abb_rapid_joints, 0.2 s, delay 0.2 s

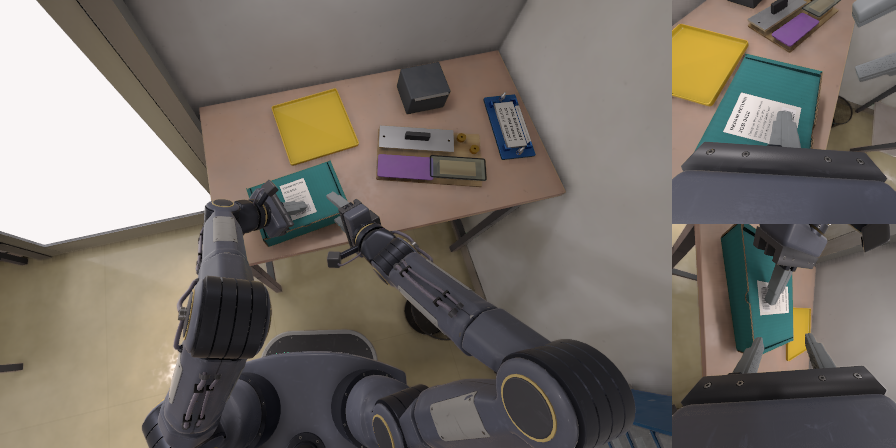R joints -12 16 -3 127 -41 -12 106, 489 -81 158, 68 46 -57, 53 24 82, 60. L joints -50 56 -60 107 99 59 56, 526 9 84, 37 -65 -66, -87 -50 0, 0. Torso joints 499. Base. Camera 215 -72 891, 31 -1 -95, -3 -100 0
T_ROB_R: MoveAbsJ [-12.5,16.1,-3.2,127.2,-40.6,-11.8,106.2], vmax, fine, tool0;
T_ROB_R: g_MoveTo 59.9;
T_ROB_L: MoveAbsJ [-50.4,56.3,-60.4,107.2,98.8,59.0,55.8], vmax, fine, tool0;
T_ROB_L: g_MoveTo 0.0;
Set_torso [498.8];
Set_base [0.0,0.0,0.0];

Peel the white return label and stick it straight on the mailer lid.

T_ROB_R: MoveAbsJ [9.7,13.0,18.2,125.9,-66.0,-6.2,127.0], vmax, fine, tool0;
T_ROB_L: MoveAbsJ [-51.6,55.8,-60.2,109.0,99.1,58.1,55.1], vmax, fine, tool0;
T_ROB_L: g_MoveTo 0.3;
Set_base [0.0,-0.1,0.0];
